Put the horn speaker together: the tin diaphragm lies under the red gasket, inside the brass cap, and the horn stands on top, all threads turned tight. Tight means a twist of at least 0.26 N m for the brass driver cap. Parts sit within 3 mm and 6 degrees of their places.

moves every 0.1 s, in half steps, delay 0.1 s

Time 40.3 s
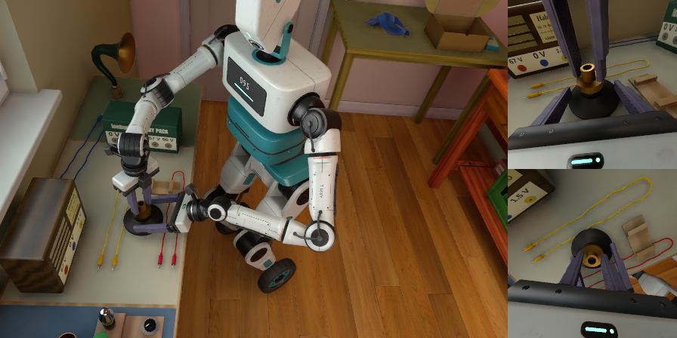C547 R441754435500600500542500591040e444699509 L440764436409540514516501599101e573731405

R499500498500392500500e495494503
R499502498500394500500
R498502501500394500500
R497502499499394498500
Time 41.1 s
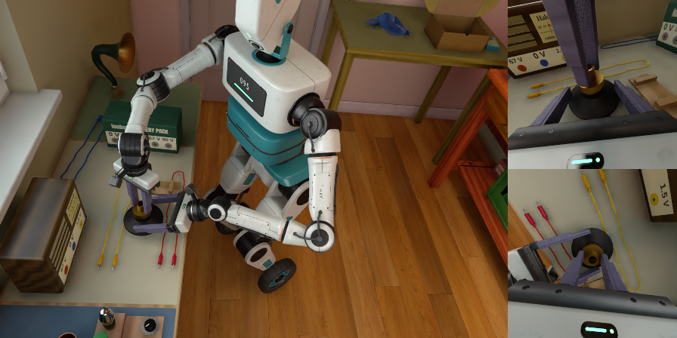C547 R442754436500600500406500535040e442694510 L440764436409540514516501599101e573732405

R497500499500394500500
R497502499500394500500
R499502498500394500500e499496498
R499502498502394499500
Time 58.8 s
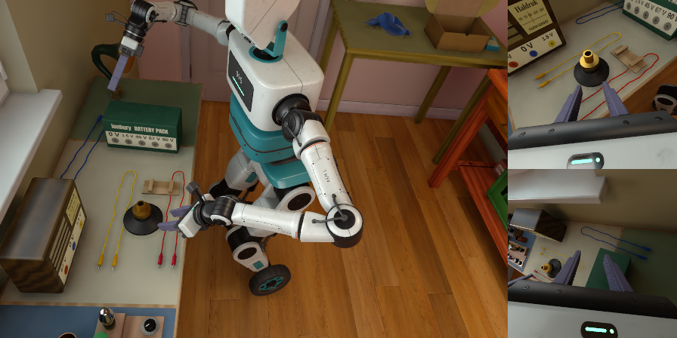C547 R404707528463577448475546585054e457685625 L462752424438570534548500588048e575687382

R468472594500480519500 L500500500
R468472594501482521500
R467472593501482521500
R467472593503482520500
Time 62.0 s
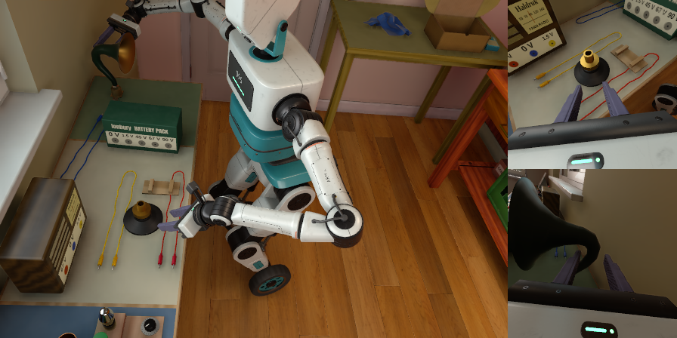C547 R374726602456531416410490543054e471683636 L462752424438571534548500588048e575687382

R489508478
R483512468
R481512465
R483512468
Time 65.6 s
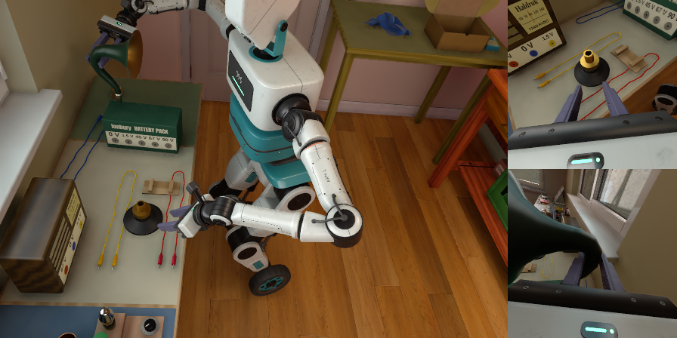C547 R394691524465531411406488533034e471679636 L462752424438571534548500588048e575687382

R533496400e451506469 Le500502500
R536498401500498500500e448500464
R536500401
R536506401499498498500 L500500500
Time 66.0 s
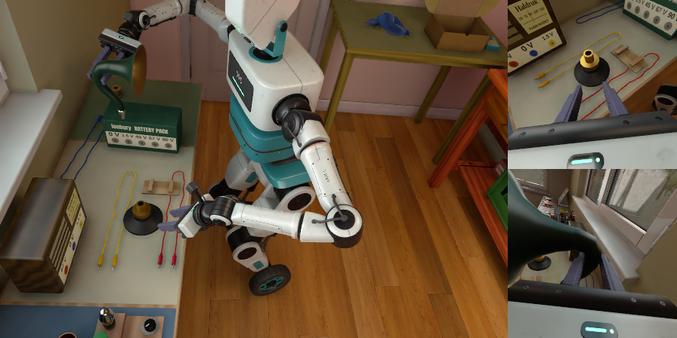C547 R401691502466531411406487531034e459680628 L462752424438571534548500588048e575688382

R536506401
R534508402
R535512399499498498500
R533516400
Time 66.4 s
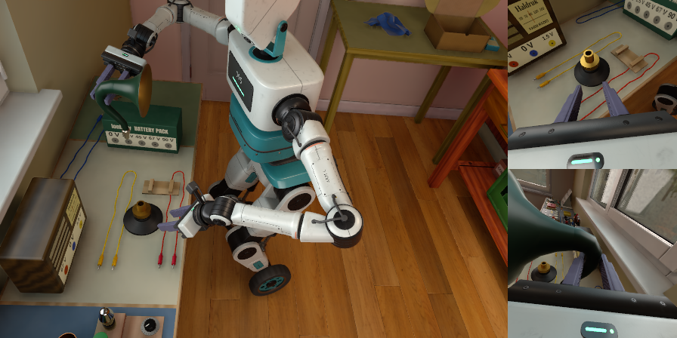C547 R410693479467530411406487530034e446683613 L462753424438571534548500588048e575688382

R532518403500498500500e452528414
R533520405e459526410
R532522403
R531524404
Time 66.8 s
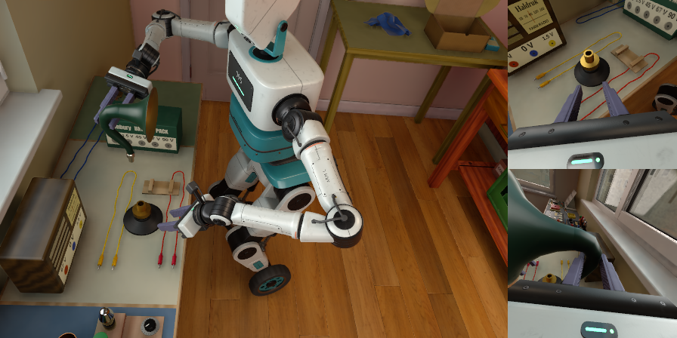C547 R417697457468530410405487529034e437690592 L462753424438571534548500588048e575688382

R532526406
R530536411500498500500e493532408
R527542421
R518542445
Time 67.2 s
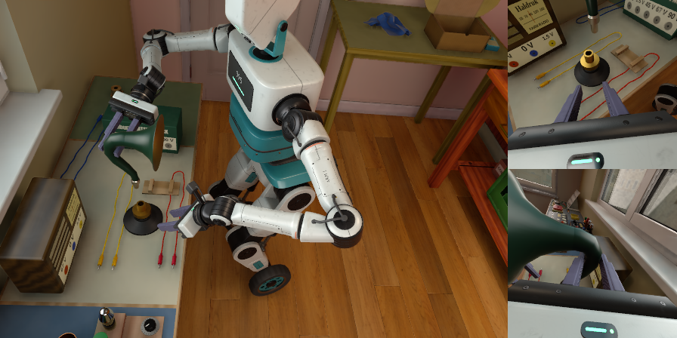C547 R424704437469530410405486528034e435698571 L462752424438571534548500588048e575688382

R507534470
R501520490
R501508497501500497500
hold
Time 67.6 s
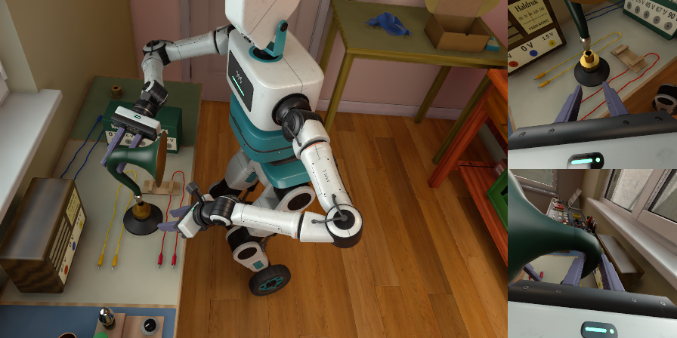C547 R426708433469530410405487528034e436701567 L462753424438571534548500588048e575688382

hold
R501500502
R503502501499500498500
R504504500
R504504500
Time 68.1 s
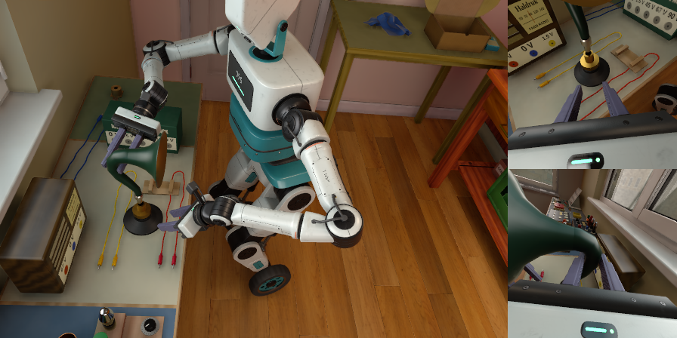C547 R426709433469531410405487528034e436702567 L462753424438571534548500588048e575688382

R503506501
R501510502
R500516500
R500522500
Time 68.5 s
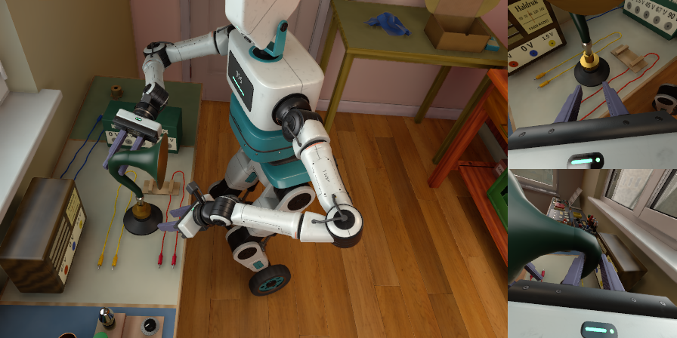C547 R426711433469530410405487528034e437704567 L462753424438571534548500588048e575688382

R501524502
R499524503e503510505
R500514500
R500502500
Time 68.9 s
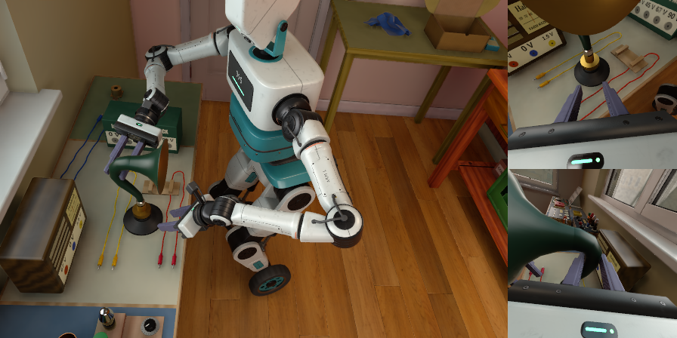C547 R426716433469530410405488528034e438707568 L462753424438571534548500588048e575688382

hold
hold
R501502502500500500522
hold
hold
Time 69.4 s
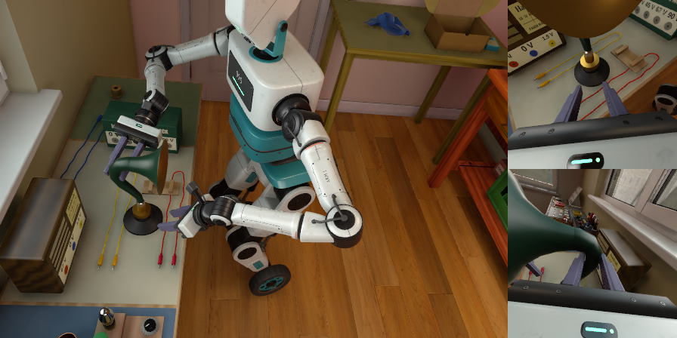C547 R426716433469530410405488528034e438707568 L462752424438571534548500588048e575688382

hold
hold
hold
R501498506
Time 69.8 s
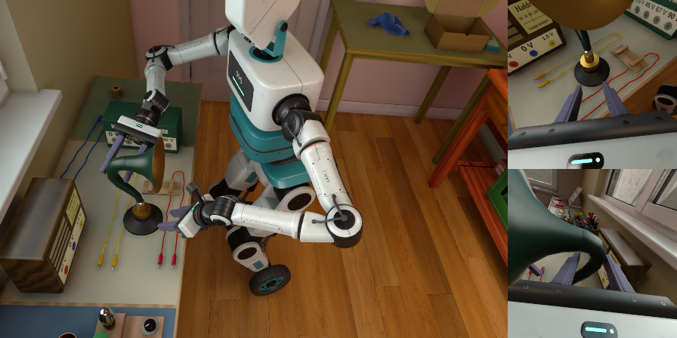C547 R426717433469530410405488528056e438707568 L462753424438571534548500588048e575688382

R505494516
R512488535
R519482559
R522480575
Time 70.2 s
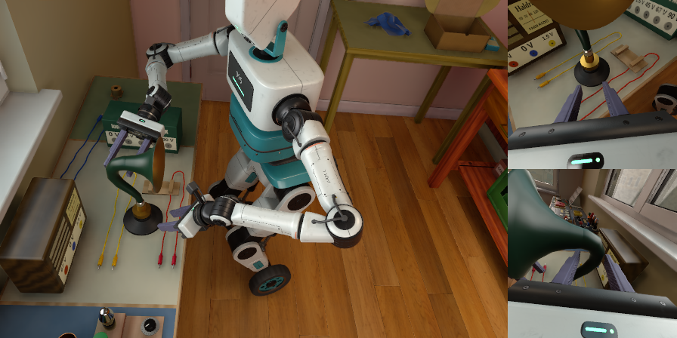C547 R429714441469530410405488528056e438706575 L462753424438570534548500588048e575688382

R522480585e507480580
R522480585
R521482581
R517486567
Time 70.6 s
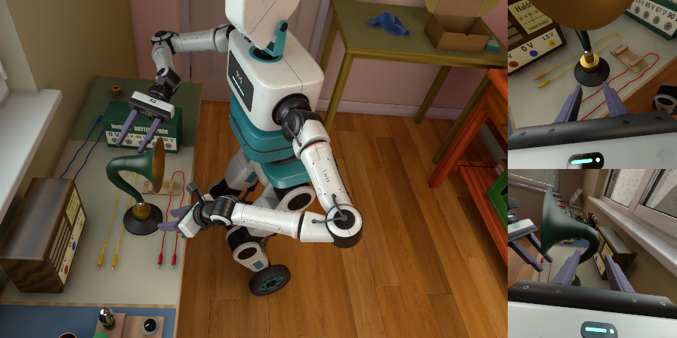C547 R434710460469530410405488528056e440703593 L462753424438570534548500588048e575688382

R509490546
R506496525
R502498508
hold
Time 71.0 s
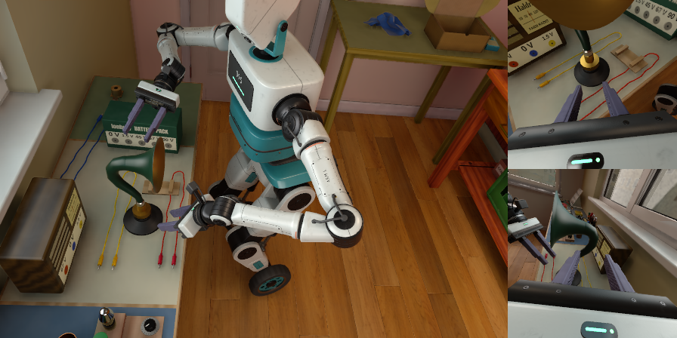C547 R435708466469530410405488528056e443701600 L462753424438571534548500588048e575688382

hold
hold
hold
hold
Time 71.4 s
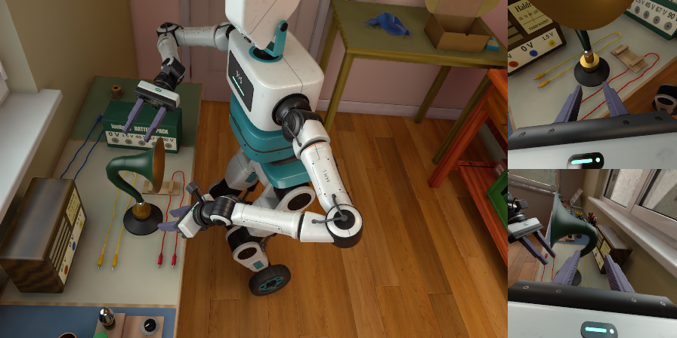C547 R435708466469530410405488528056e443701600 L462753424438571534548500588048e575688382

hold
hold
hold
hold
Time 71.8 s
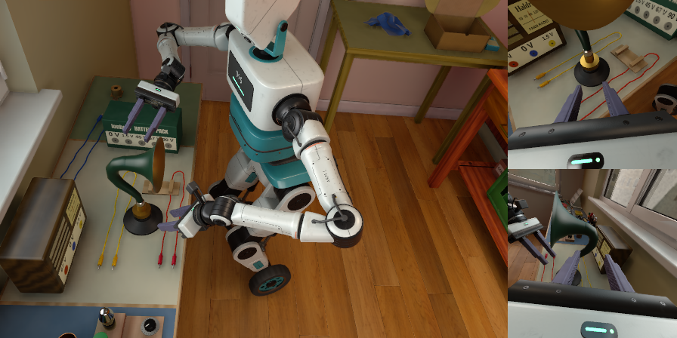C547 R435708466469530410405488528056e443701600 L462752424438570534548500588048e575688382

done
